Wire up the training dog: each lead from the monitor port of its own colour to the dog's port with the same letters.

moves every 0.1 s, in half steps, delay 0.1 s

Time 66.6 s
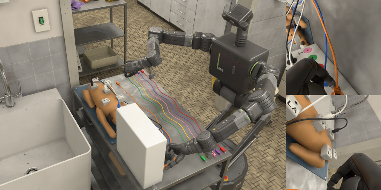C537 R487750633475585546404483478000t514541623i518553625m507544568r490541560l479540554e529712696 L536769478435553445549474417001t516465624i517443625m506455563r490458556l478458551e640701515

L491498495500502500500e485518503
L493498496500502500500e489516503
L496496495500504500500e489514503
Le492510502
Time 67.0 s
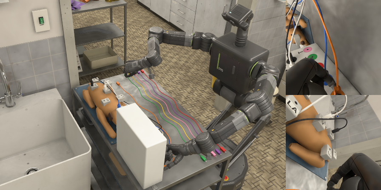C537 R488750633475585546404483478000t514541623i518553625m507544568r490541560l479540554e529713696 L535769478434554447547474416001t518465624i517443625m506455563r490458556l478458551e638704516

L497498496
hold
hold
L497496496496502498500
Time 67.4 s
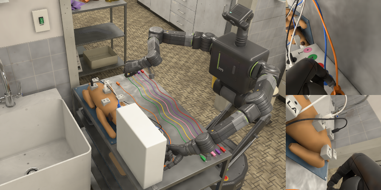C537 R488750633475585546404483478000t514541623i518553625m507544568r490541560l479540554e529713696 L535769477434554448547474415001t518465624i517443625m506455563r490458556l478458551e638704516

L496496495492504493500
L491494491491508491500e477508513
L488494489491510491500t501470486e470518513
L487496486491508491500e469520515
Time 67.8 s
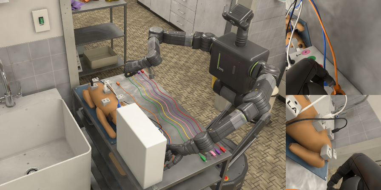C537 R488750633475585546404483478000t514541623i518553625m507544568r490541560l479540554e529713696 L534769477434555449540468414000t520464623i516442625m506455563r490458556l478458551e635705517

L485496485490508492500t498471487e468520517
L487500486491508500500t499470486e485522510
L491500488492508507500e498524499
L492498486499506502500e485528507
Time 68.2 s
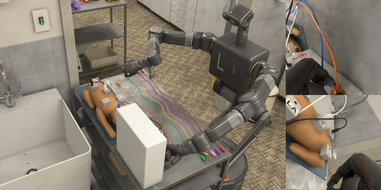C537 R488750633475585546404483478000t514541623i518553625m507544568r490541560l479540554e529713695 L533769476432554450534463414000t520464623i516442625m506455563r490458556l478458551e633708518

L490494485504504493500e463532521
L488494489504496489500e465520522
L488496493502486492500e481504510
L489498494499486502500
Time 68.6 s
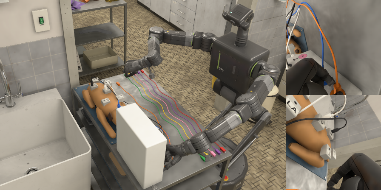C537 R488750633475585546404483478000t514541623i518553625m507544568r490541560l479540554e529713695 L533768476437560451533464413000t521463623i516441626m506455563r490458556l478458551e629710520

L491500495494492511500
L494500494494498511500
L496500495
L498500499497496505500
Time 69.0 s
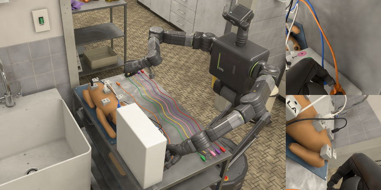C537 R488750633475585546404483478000t514541623i518553625m507544568r490541560l479540554e529713696 L533768476436556448537463415000t521463623i516441626m506455563r490458556l478458551e633708518

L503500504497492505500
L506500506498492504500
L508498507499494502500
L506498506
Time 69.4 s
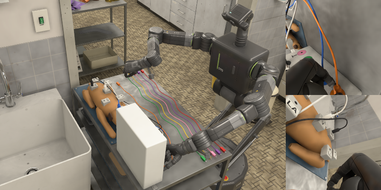C537 R487750633475585546404484478000t514541623i518553625m507544568r490541560l479540554e529713696 L533769477437554444541463417000t519464623i516442626m506455563r490458556l478458551e637706516

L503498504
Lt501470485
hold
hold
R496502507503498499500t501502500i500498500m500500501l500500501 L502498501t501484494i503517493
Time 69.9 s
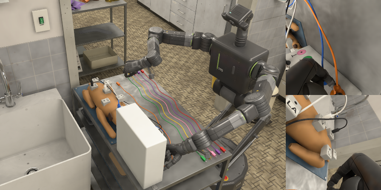C537 R487750633475585546404483478000t514541623i518553625m507544568r490541560l479540554e529713696 L533769477437554444542463417000t519464623i516442626m506455563r490458556l478458551e637705516

R491508516506496501500t500496500i499504500m500500503r500500502l500500502 L500498500t499500500i500501500
R483516527512492502500t500489501i498511500m500500505r499501503 Lt500501500i500499500
R477520533515490501500t500487501i498513500m500500505r499500504 L502498501t500502500i500499500
R474520536518490501500r500500502l500500502 L502496501t500502500i500499500
